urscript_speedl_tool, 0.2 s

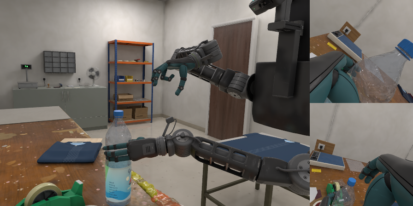R 43 66 807, -36 89 -29, -92 -38 -4, 70, tips 15 4 124, 24 89 125, 6 89 125, -10 40 66. L -118 272 770, -78 21 59, 60 1 80, 96, tips 15 13 122, 21 -105 124, 4 -101 125, -13 -100 121. Camera 479, 0 15 99, 100 -2 0

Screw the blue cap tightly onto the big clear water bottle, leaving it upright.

speedl(in_tool([0.000, 0.000, 0.000, 0.00, 0.00, 0.00]), a=5) # right
rq_move(68) # right
set_thumb([0.000, 0.000, 0.000]) # right
set_index([0.000, 0.000, 0.000]) # right
set_middle([0.000, 0.000, 0.000]) # right
set_ring([0.000, 0.000, 0.000]) # right
speedl(in_tool([0.000, 0.000, 0.000, 0.00, 0.00, 0.00]), a=5) # left
rq_move(0) # left
set_thumb([0.000, -0.010, 0.004]) # left
set_index([0.000, -0.008, -0.008]) # left
set_middle([0.000, 0.017, 0.000]) # left
set_ring([0.000, 0.028, 0.000]) # left
